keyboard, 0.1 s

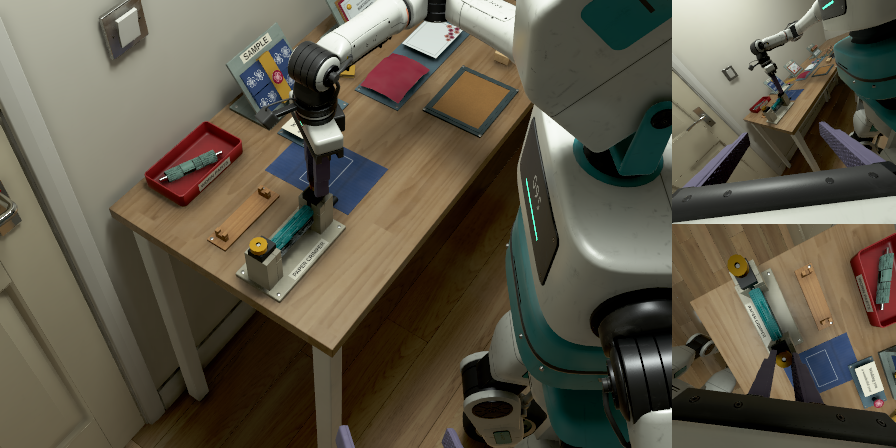R -34 1020 882, 0 100 0, -36 0 93, 27. L 74 897 364, -21 37 90, 95 30 10, 128. Base. Camera 1956, 0 79 61, 100 0 0

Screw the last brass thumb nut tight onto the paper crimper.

R> e13 x18
